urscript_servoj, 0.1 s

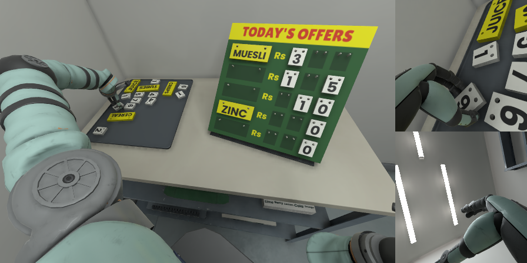R joints 10 11 -36 132 -134 -68 -128, 289 -112 315, 15 44 88, 5 -90 44, 81, tips 13 -10 103, 18 89 104, 3 90 105. L joints 82 103 -122 66 -107 45 -109, 335 791 19, -1 0 -100, -5 -100 0, 36, tips 12 -14 105, 18 -63 105, 3 -63 105. Torso joints 213. Base. Head 39 42. Camera 140 55 482, 46 47 -75, 62 -78 -10
servoj([0.1777, 0.1957, -0.6223, 2.2955, -2.3372, -1.1891, -2.2310]) # right
rq_move(0) # right
set_thumb([0.013, -0.010, 0.103]) # right
set_index([0.018, 0.089, 0.104]) # right
set_middle([0.003, 0.090, 0.105]) # right
servoj([1.4360, 1.7910, -2.1366, 1.1586, -1.8687, 0.7868, -1.8999]) # left
rq_move(140) # left
set_thumb([0.012, -0.014, 0.105]) # left
set_index([0.018, -0.063, 0.105]) # left
set_middle([0.003, -0.063, 0.105]) # left
set_torso([0.213])
set_base([0.000, 0.000, 0.0000])
set_head([0.6799, 0.7330])

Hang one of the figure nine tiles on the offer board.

servoj([1.4621, 1.8133, -2.1244, 1.1717, -1.8911, 0.8223, -1.9257]) # left
rq_move(189) # left
set_thumb([0.012, -0.015, 0.105]) # left
set_index([0.018, -0.061, 0.105]) # left
set_middle([0.003, -0.060, 0.105]) # left
set_base([0.000, 0.000, -0.0003])
